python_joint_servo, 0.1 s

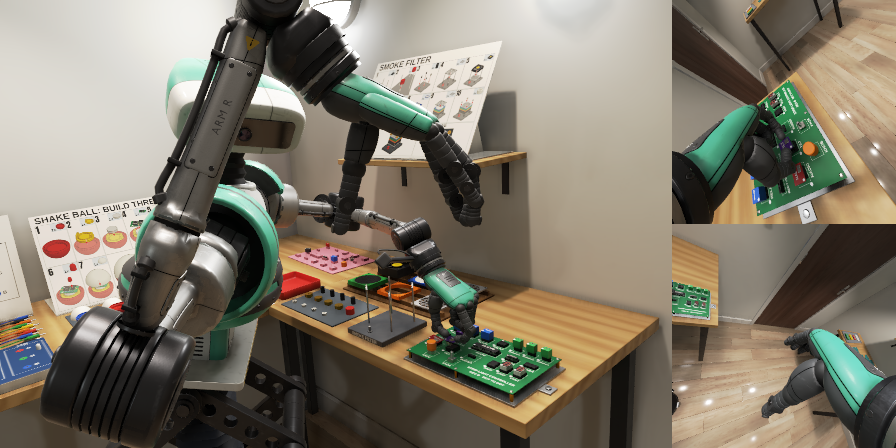R joints -23 80 97 117 99 -115 18, 299 -434 384, 0 -1 -100, 100 0 0, 96, tips 15 -12 123, 21 106 124, 4 106 125, -13 107 122, -28 104 102. L joints 82 40 -83 116 60 -56 25, 457 -20 41, 1 -1 -100, -58 81 -2, 7, tips 18 -31 107, 18 -60 109, 6 -45 64, -10 -42 57, -22 -41 52. Torso joints 194. Base. Camera 216 -901 486, 4 98 -21, 99 -6 -9
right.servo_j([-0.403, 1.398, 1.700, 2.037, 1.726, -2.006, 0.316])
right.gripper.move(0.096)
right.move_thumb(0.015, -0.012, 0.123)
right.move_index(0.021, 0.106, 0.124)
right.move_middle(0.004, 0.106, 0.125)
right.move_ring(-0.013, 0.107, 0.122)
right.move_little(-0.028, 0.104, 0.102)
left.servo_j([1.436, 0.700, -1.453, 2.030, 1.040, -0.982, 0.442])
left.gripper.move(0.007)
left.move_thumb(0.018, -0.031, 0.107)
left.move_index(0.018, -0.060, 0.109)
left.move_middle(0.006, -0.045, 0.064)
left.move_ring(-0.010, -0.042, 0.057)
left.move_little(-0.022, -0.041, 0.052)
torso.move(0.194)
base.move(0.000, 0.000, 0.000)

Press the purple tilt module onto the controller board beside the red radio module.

left.servo_j([1.433, 0.712, -1.460, 2.023, 1.069, -0.932, 0.324])
left.gripper.move(0.000)
left.move_thumb(0.018, -0.034, 0.105)
left.move_index(0.019, -0.055, 0.106)
left.move_ring(-0.011, -0.042, 0.057)
left.move_little(-0.021, -0.041, 0.053)
